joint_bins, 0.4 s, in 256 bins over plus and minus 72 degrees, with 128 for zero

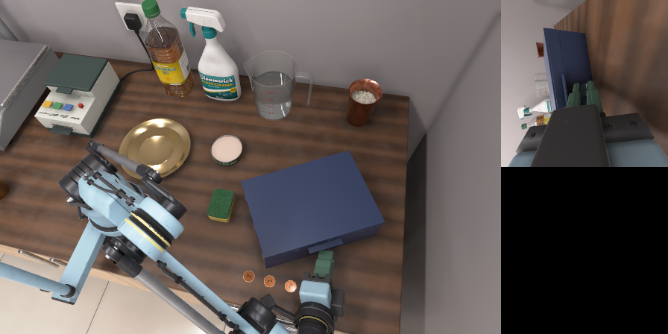R joints 24 62 141 63 107 -26, 451 0 38, 7 90 -44, 26 -44 -86, 13. Camera 402 -198 755, -19 46 -87, 97 24 -8

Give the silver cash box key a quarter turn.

128 128 128 128 128 122 69
